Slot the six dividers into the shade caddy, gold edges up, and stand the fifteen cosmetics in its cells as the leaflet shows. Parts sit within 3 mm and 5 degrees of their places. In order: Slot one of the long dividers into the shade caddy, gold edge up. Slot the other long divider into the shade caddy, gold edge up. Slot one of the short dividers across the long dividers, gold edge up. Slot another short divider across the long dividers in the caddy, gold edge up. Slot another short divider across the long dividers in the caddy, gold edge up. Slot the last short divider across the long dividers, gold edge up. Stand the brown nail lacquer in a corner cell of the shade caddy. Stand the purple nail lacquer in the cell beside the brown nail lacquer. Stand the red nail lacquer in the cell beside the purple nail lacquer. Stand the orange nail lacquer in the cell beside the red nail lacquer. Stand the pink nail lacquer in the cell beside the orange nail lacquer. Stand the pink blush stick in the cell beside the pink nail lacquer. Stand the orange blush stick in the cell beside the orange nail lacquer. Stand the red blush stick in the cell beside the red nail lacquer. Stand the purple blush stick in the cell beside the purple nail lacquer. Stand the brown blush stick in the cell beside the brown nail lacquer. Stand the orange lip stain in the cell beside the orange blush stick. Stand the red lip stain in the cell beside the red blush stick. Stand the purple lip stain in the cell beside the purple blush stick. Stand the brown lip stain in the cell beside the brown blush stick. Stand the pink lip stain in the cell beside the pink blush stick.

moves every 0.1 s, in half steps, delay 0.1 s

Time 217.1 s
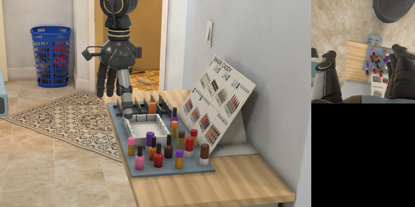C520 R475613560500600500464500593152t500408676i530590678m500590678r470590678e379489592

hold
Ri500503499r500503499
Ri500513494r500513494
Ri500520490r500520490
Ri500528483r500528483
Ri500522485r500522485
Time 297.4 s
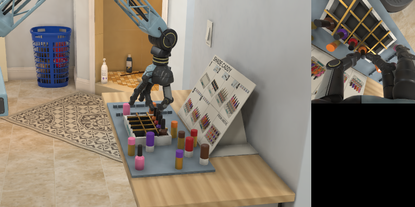C520 R504659672495600504421494561012t500481676i530599675m500517678r470599675e433518618

R498500501t500499500m500500499
R497492500t500497500m500503500
R500484500t500496500
R500470500
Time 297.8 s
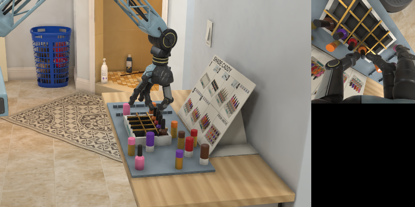C520 R503658672495600504421494561016t500479676i530599675m500519678r470599675e433518618

R499458496t500498500i500507496r500507496
R496446470i500514491m500502500r500514491
R492446439t500499500i500519488r500514491
R486460413i500517487r500514490
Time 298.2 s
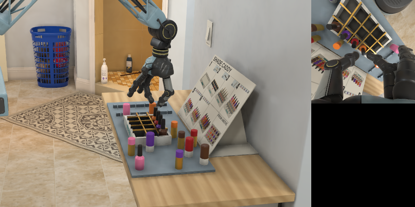C520 R503649668495600504421494561020t500477676i530608670m500521678r470608670e429513616

R484478402i500512490r500513490
R485492396i500507494r500510492
R484500395i500505496
R484504395r500503497
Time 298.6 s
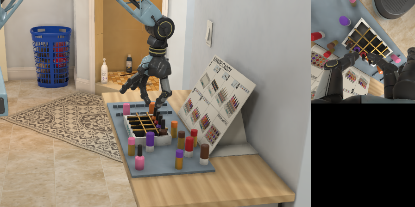C520 R500645647495600504421494561022t500476676i530623658m500522678r470622659e420508606

R485508396
R485510396
R484512395
R484514395
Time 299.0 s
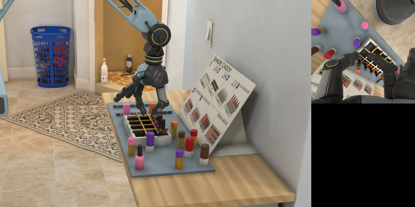C520 R496646625495600504421493561022t500476676i530625657m500522678r470624657e414506596

R485516396
R486516401
R486516403
R486516416
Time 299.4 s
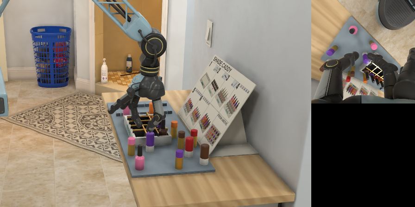C520 R493650604495600504421493561022t500476676i530625657m500522678r470624657e410507587

R489514429
R494510448
R495506463
R496504480
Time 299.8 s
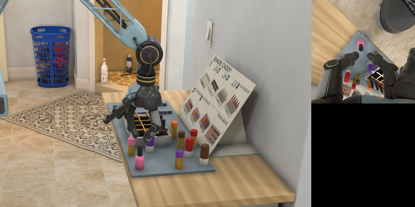C520 R491652590495600504421493561022t500476676i530625657m500522678r470624657e408509580

hold
hold
hold
hold
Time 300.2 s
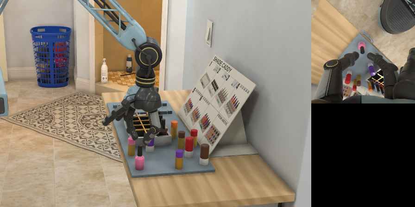C520 R491653588495600504421493561022t500476676i530625657m500522678r470624657e408509579

R500524500
R500544500t500502500m500498500
R500542500t500505500m500495500
R500522500
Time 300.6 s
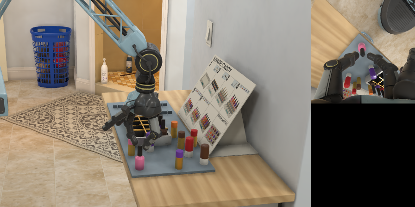C520 R491658588494600504421493561021t500477676i530625657m500521678r470624657e410511578

R498508501t500505500m500495500
Rt500501499m500498499
Rt500505498i500496503m500492497r500497503
R498496501t500509497i500493506m500485494r500493506
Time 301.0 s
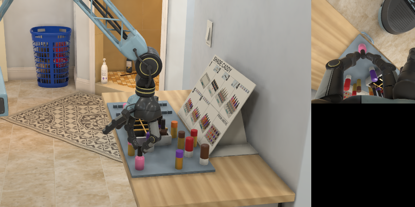C520 R491660588495600504421493561013t500481676i530625657m500517678r470624657e412512577

R499480506t500511496i500493506m500483493r500493506
R501460514i500492506r500492506
R503442539i500492506r500492506
R505436560i500492506r500492506
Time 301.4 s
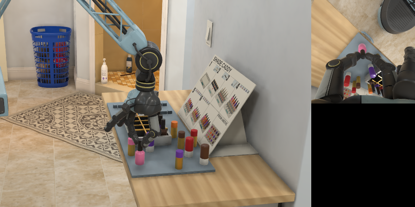C520 R491655591495600504421494561010t500482675i530616664m500515677r470616664e410510579

R509438580i500492505r500492505
R511444589i500492505r500492505
R510450595i500492505r500492505
R510456598i500492505r500492505
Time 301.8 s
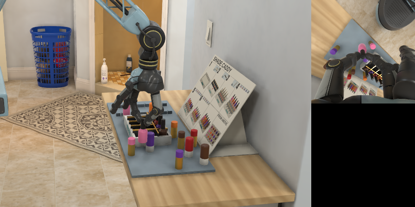C520 R493642607495600504421494561010t500482675i530606671m500515677r470606670e407504588

R511460599i500493504r500492504
R513464601
R511468602
R512472604i500498500r500497501
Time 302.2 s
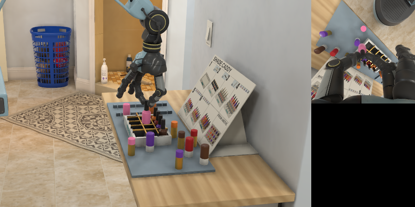C520 R495634628495600503421494561010t500482675i530599675m500515677r470597675e407501597

R512476604
R511480605i500498501e523506535
R512486606
R511492605
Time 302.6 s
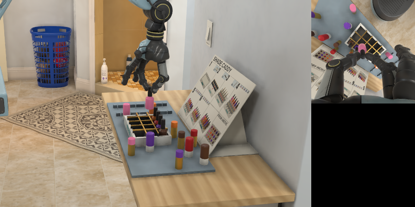C520 R497629650495600503421494561010t500482675i530597675m500515677r470595676e411501606

R512500606
R511510605
R512528596
R509546580
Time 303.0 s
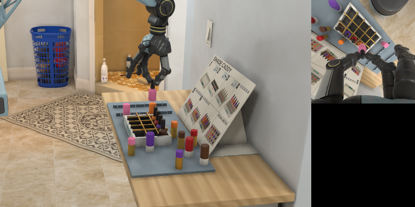C520 R500630672494600503421494561010t500482675i530596676m500515677r470595676e418504615

R506558552
R503560523
R499552506
R500538500
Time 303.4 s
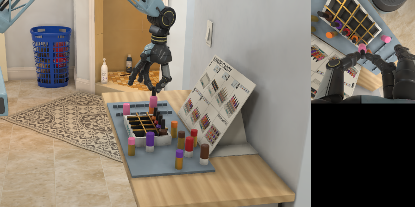C520 R501642682494600504421493561010t500482675i530596676m500515677r470595676e427511622

R499520498
hold
hold
hold
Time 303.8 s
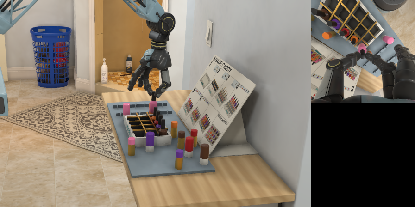C520 R501646682495600504421493561010t500482675i530596676m500515677r470595676e429513622

hold
R500518500
R500536497
R502548499
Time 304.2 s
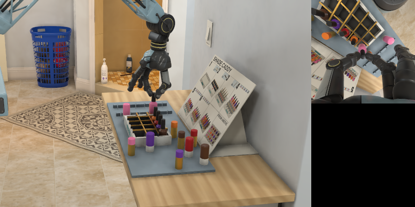C520 R501648682495600504421494561010t500482675i530596676m500515677r470595676e429513622

R500548500
R498538501
R500524500
R500510500
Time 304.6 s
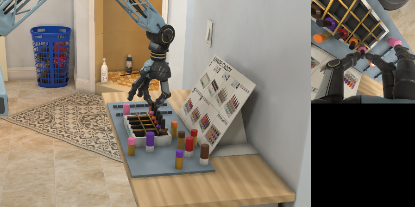C520 R501657682495600504421493561010t500482675i530596676m500515677r470595676e434517623

hold
hold
hold
R500502500t500505498m500492497
R500504500t500499500m500499500
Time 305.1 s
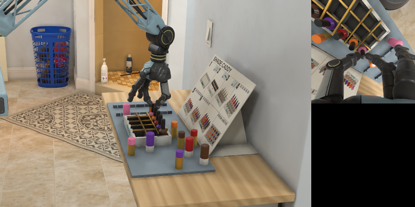C520 R501658682495600504421494561010t500482675i530596676m500515677r470595676e434518623

Rm500501500
Rt500499500
Rt500499500m500501500
Rt500499500
R498494501t500497500m500502500
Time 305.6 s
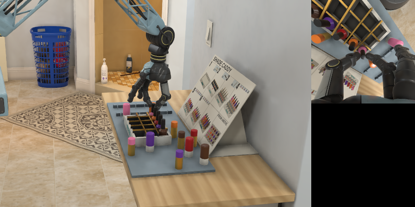C520 R501659682495600504421494561013t500480675i530596676m500517678r470595676e434518623

R498486501
R500468500
R494456502i500514492m500502500r500514493
R466456512505504496500t500496500i500517490m500505500r500520489
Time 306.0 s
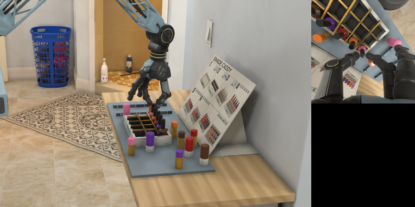C520 R501656682495600504421494561018t500478675i530596676m500519678r470595676e433517623

R435468525508510491500t500492500i500516490m500509500r500522486
R414492531510512490500t500492500i500516489m500508500r500515489
R411514534510512490500i500513490m500506500r500511491
R422528530511510491500
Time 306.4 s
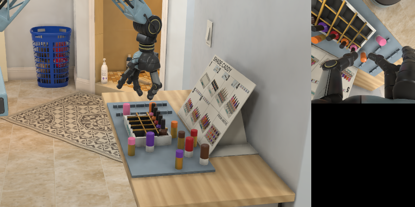C520 R490649686501600509424495565031t500472675i530615665m500526678r470617663e422507623

R433528526509508492500i500504497r500504497
R450522521508506494500i500505496r500502498
R466516512505504496500i500504496
R481510505
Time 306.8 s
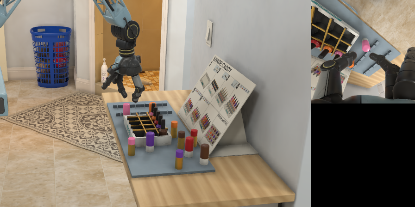C520 R476655692508599514428496569036t500469675i530623658m500529678r470625657e416502627

Ri500501499r500504496
R500500500500500500500r500505496
Ri500505496
R500502500i500503497r500504496
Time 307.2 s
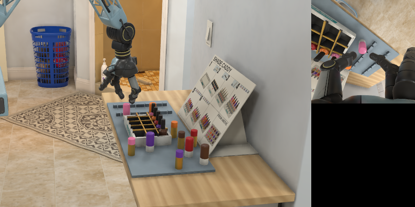C520 R474656693509598515429495570036t500469675i530622659m500529678r470621660e415501628

R500522500r500501499
R500540500t500501500m500499500
R500538500t500504500m500496500
R500522500502500499500
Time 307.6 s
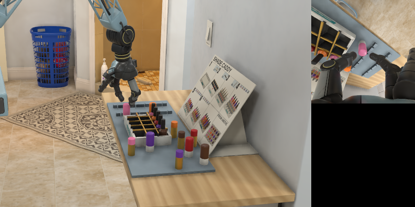C520 R474660693508598515429495570036t500469675i530625657m500529678r470625657e418503630

R500508500t500504500m500496500
Rt500504500m500496500
Rt500500501m500499500
R500496500t500504499i500497503m500493498r500498502
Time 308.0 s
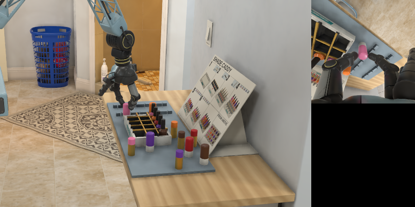C520 R474663693509598516429495570027t500474675i530625657m500524678r470624657e419504631

R500480500t500508498i500493506m500487496r500494505
R503460497t500511496i500493506m500483494r500493506
R514438486i500492506m500485495r500492506
R531428475t500512496i500492506m500484495r500492506
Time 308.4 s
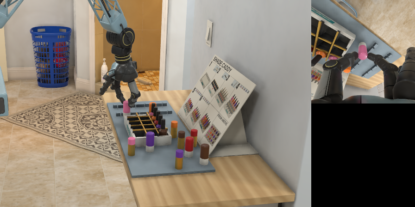C520 R474659693509598516429495570023t500475676i530620661m500521677r470620661e417503629

R550436459i500492506r500492506
R562452452t500511497i500492505r500492505
R559478452i500492505m500484494r500492505
R550498459i500492505r500492505
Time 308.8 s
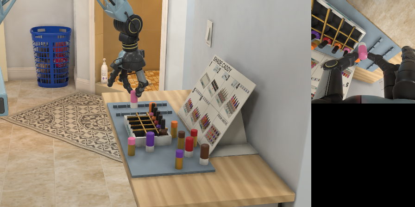C520 R481647687509598516429496570023t500475675i530612667m500522677r470612667e413500620

R533516473i500492505r500492505
R515524487t500510497i500492504m500485495r500493504
R505518496
hold
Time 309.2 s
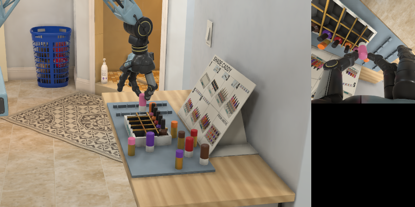C520 R490648680508598516429495570023t500475676i530602673m500522677r470602673e417503616

Rt500509497i500496502m500486495r500498501
hold
R501502502i500497501
R500516500r500499500
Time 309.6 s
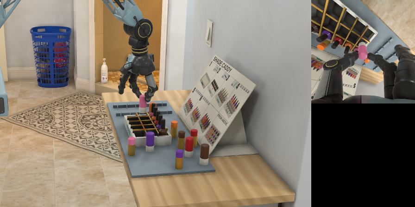C520 R490649679509598516429495570023t500475676i530596676m500522677r470598675e417504617

R500534500
R500546500
R500548500r500497501
R498538501
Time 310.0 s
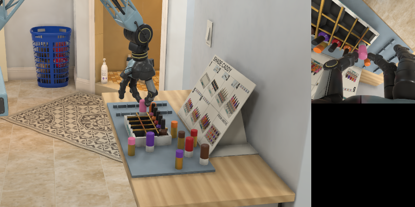C520 R491654679509598516429495570023t500475676i530594676m500522677r470597675e421506617

R499524498
R500510500
hold
R500500500
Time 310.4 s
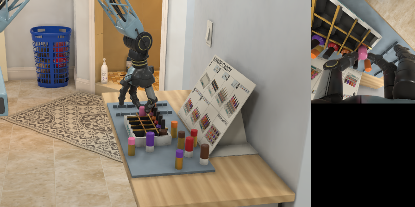C520 R491661679509598516429495570023t500475676i530594676m500522677r470595676e424509619

hold
Rt500507498m500490497
R500502500t500502499m500496499
R500504500t500499500m500501500
hold
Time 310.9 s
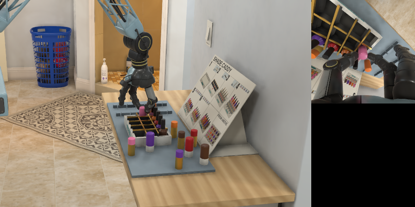C520 R491661679509598516429495570024t500475676i530594676m500522678r470595676e424509619

Rt500499500m500501500
Rt500499500
Rt500497500m500503500
R500494500t500496500m500504500
R500484500m500503500
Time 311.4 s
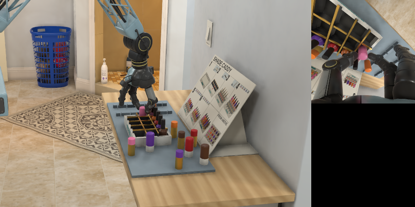C520 R491662679509598516429495570028t500473676i530594676m500524678r470595676e424509619

R501470502t500498500i500511494r500511494
R502458506t500499500i500520489m500502500r500519489
R511446520505498496500t500499500i500520489r500520488
R519442536506498492500i500515491r500518488
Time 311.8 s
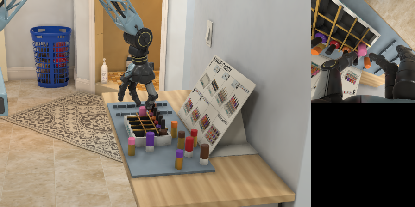C520 R491656680509598516429495570034t500470676i530603672m500527678r470603672e421507618

R527464555511496488500i500512491r500513491
R533494569513496487500i500508493r500509493
R532522562512496490500i500506495
R524532545511496491500
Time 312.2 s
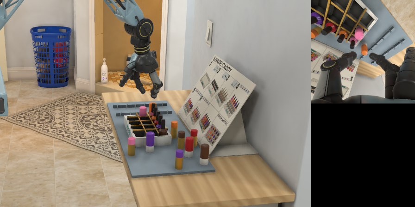C520 R496649691516596523427496568036t500469676i530621660m500529678r470623659e420506619

R513536528508498494500r500501499
R506530513
R502520506
hold
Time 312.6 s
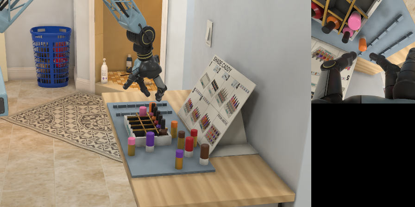C520 R500655698519594528426495567036t500469676i530625657m500529678r470624657e426510622

R499500498502500499500
hold
hold
R500522500
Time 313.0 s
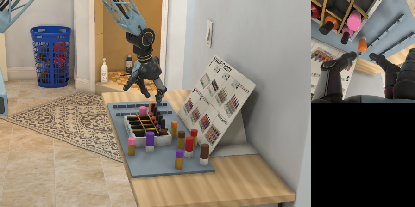C520 R500656698519594528426495567036t500469676i530625657m500529678r470624657e427511622

R500542500t500502500m500498500
R500540500t500505500m500495500
R499522498
R497506500t500505500m500495500
